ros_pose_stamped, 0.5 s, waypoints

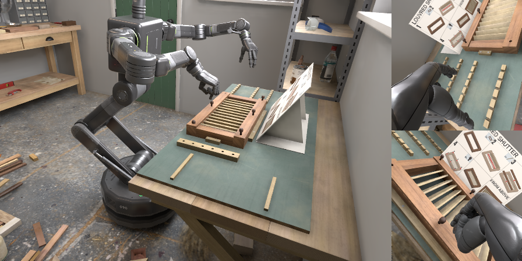R 434 -123 893, 7 7 -99, 97 22 9, 0, tips 21 44 80, 17 47 124, 6 43 74, -10 40 66, -22 39 59. L 547 339 963, 0 0 -100, -66 75 0, 96, tips 15 12 123, 24 -106 124, 6 -106 125, -10 -40 66, -22 -39 60. Base. Camera 642 -1271 1333, -20 86 -47, 97 26 5
right_pose: {position: {x: 0.4337, y: -0.1232, z: 0.8927}, orientation: {x: 0.624, y: 0.780, z: 0.050, w: 0.006}}
right_gripper: {position: 0.0000}
right_thumb: {thumb_x: 0.0210, thumb_y: 0.0441, thumb_z: 0.0802}
right_index: {index_x: 0.0174, index_y: 0.0466, index_z: 0.1241}
right_middle: {middle_x: 0.0061, middle_y: 0.0433, middle_z: 0.0743}
right_ring: {ring_x: -0.0103, ring_y: 0.0400, ring_z: 0.0658}
right_little: {little_x: -0.0220, little_y: 0.0390, little_z: 0.0594}
left_pose: {position: {x: 0.5471, y: 0.3388, z: 0.9632}, orientation: {x: 0.352, y: -0.936, z: 0.001, w: 0.003}}
left_gripper: {position: 0.0960}
left_thumb: {thumb_x: 0.0154, thumb_y: 0.0121, thumb_z: 0.1231}
left_index: {index_x: 0.0236, index_y: -0.1056, index_z: 0.1243}
left_middle: {middle_x: 0.0062, middle_y: -0.1063, middle_z: 0.1254}
left_ring: {ring_x: -0.0098, ring_y: -0.0401, ring_z: 0.0661}
left_little: {little_x: -0.0216, little_y: -0.0391, little_z: 0.0598}
base: {forward: 0.0000, left: 0.0000, turn_left: 0.000}

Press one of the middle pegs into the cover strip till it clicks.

right_pose: {position: {x: 0.4365, y: -0.1024, z: 0.8645}, orientation: {x: 0.621, y: 0.782, z: 0.049, w: 0.006}}
right_thumb: {thumb_x: 0.0205, thumb_y: 0.0443, thumb_z: 0.0803}
right_index: {index_x: 0.0174, index_y: 0.0482, index_z: 0.1243}
right_middle: {middle_x: 0.0061, middle_y: 0.0433, middle_z: 0.0742}
right_ring: {ring_x: -0.0103, ring_y: 0.0400, ring_z: 0.0657}
right_little: {little_x: -0.0219, little_y: 0.0390, little_z: 0.0593}
left_pose: {position: {x: 0.5467, y: 0.3391, z: 0.9635}, orientation: {x: 0.352, y: -0.936, z: 0.002, w: 0.002}}
left_thumb: {thumb_x: 0.0156, thumb_y: 0.0116, thumb_z: 0.1230}
left_index: {index_x: 0.0235, index_y: -0.1058, index_z: 0.1247}
left_middle: {middle_x: 0.0061, middle_y: -0.1065, middle_z: 0.1257}
left_ring: {ring_x: -0.0099, ring_y: -0.0404, ring_z: 0.0656}
left_little: {little_x: -0.0214, little_y: -0.0391, little_z: 0.0599}
